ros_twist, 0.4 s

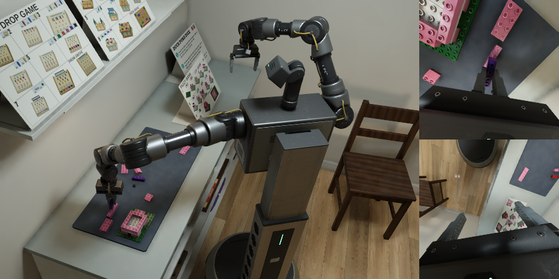R 453 61 1298, 0 0 -100, 0 100 0, 110. L 95 738 872, 0 0 -100, 24 97 0, 15. Base. Camera -1102 649 2266, 73 -21 -66, -22 -97 6

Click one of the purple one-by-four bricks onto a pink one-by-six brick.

right_twist: {linear: {x: 0.000, y: 0.000, z: 0.000}, angular: {x: 0.00, y: 0.00, z: 0.00}}
right_gripper: {position: 0.110}
left_twist: {linear: {x: -0.165, y: -0.140, z: 0.046}, angular: {x: -0.01, y: 0.01, z: -0.38}}
left_gripper: {position: 0.000}
cmd_vel: {linear: {x: 0.000, y: 0.000}, angular: {z: 0.000}}
